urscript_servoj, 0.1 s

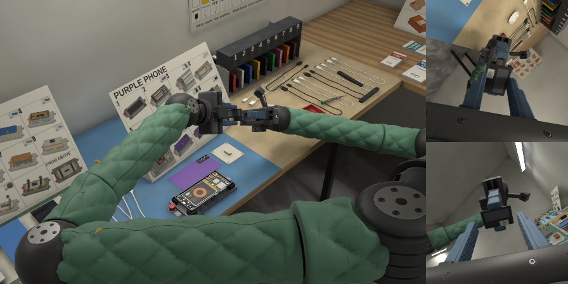R joints 30 33 -45 105 -15 47 -73, 681 10 214, -6 87 50, 85 30 -43, 62. L joints 82 54 -91 119 118 -33 77, 678 45 233, 5 -87 -50, 52 -40 76, 33. Torso joints 735. Base. Camera -90 753 994, 59 -49 -64, -64 -77 0
servoj([0.5251, 0.5746, -0.7920, 1.8256, -0.2682, 0.8278, -1.2785]) # right
rq_move(111) # right
servoj([1.4287, 0.9446, -1.5863, 2.0742, 2.0531, -0.5678, 1.3432]) # left
rq_move(178) # left
set_torso([0.735])
set_base([0.000, 0.000, 0.0000])

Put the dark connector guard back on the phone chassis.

servoj([0.5095, 0.6166, -0.7708, 1.8156, -0.2627, 0.8813, -1.2774]) # right
servoj([1.4251, 0.9532, -1.5816, 2.0764, 2.0591, -0.5730, 1.3347]) # left
rq_move(184) # left
